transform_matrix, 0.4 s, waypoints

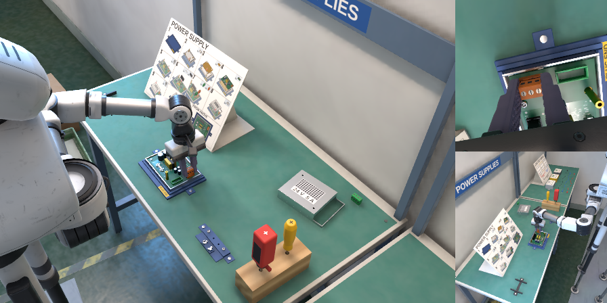R 597 241 45, 2 -12 -99, -100 -10 0, 23. Base. Camera 211 -682 1094, 35 62 -70, 87 -49 0
matrix: 0.095 -0.995 0.016 0.597 -0.988 -0.097 -0.123 0.241 0.124 -0.004 -0.992 0.045; gripper: 0.023
base: 0.000 0.000 0.000

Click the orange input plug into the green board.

matrix: 0.096 -0.995 0.015 0.596 -0.988 -0.097 -0.122 0.243 0.123 -0.003 -0.992 0.047; gripper: 0.000
